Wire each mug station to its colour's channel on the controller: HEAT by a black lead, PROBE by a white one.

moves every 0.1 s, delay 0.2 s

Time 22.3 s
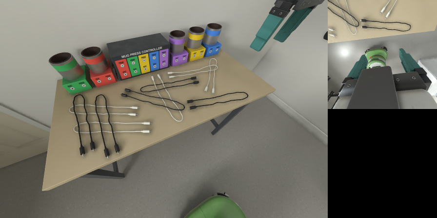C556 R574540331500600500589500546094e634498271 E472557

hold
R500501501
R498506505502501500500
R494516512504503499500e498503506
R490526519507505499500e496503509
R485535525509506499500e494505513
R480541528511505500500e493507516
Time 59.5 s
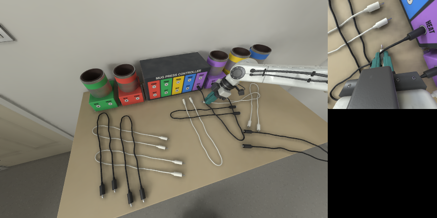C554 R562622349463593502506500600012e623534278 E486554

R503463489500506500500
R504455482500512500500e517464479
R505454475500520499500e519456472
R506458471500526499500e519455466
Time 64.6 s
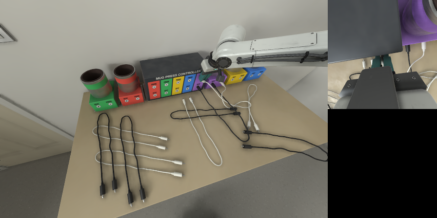C554 R553599370492594533597500526014e612519288 E486554

R502500493
R504501487501500501500
R506502482502500501500
R505505480503500501500
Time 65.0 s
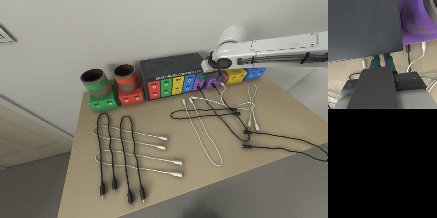C554 R553599368492594533597500525019e614519286 E486554

R504507484e511503490
R502508490501500500500e508503493
R501505495501500500500e502502498
hold
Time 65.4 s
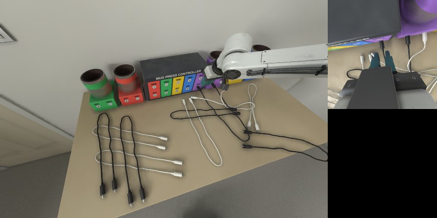C554 R555601361491593536597500525019e619521282 E486554

hold
R500500500500500500481
hold
hold
hold
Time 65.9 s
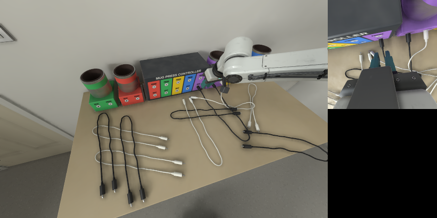C554 R555602360491593537597500525019e619521281 E486554

hold
hold
R500499501
R499498504
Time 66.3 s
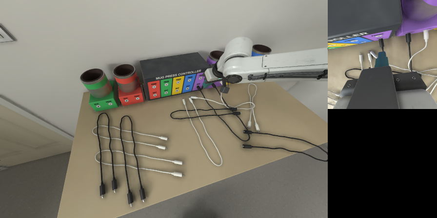C554 R555602360491593537597500525000e619521281 E486554

R498497507
R498498508
R498499507
R498499507
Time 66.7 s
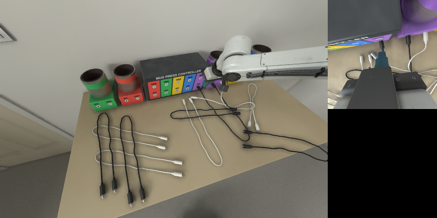C554 R555601362491593536597500525000e618521283 E486554

R497499507
R498499507
R499500506
R499500504
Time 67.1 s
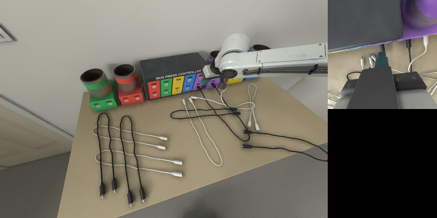C554 R554601365491593536597500525000e616521285 E486554

R499500501
R501499496
R502499492
R502500492
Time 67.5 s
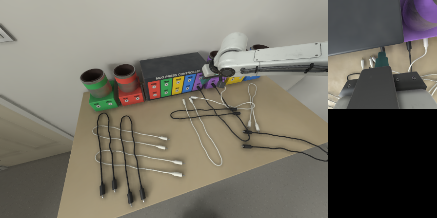C554 R554601366491593536597500525000e616521285 E486554

R502501494
R502501496
hold
hold
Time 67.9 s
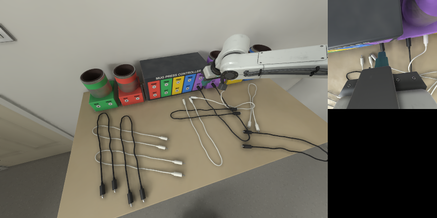C554 R554601363491593537597500525000e618522283 E486554

hold
R500500500
R500500499500500500523
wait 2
R500500500
hold
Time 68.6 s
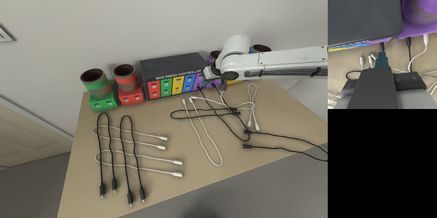C554 R554601363491593536597500525000e618522283 E486554

hold
hold
hold
R500498499
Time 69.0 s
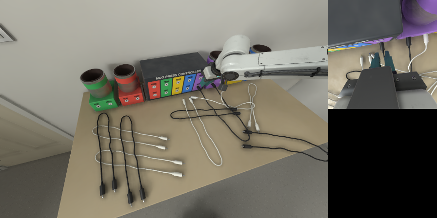C554 R554601363491593536597500525023e618522283 E486554

R501490495e503489496
R501482490499499500500
R495485486498492499500
R489495486496484498500
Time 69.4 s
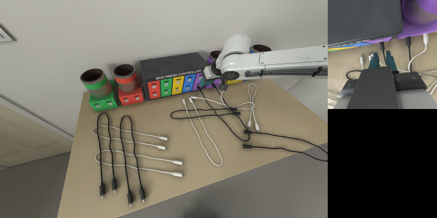C554 R555599362491593537597500525023e619518282 E486554

R486505491493476497500
R486512496492471496500
R486516498492469495500e481502517
R487517498493469494500e479504518
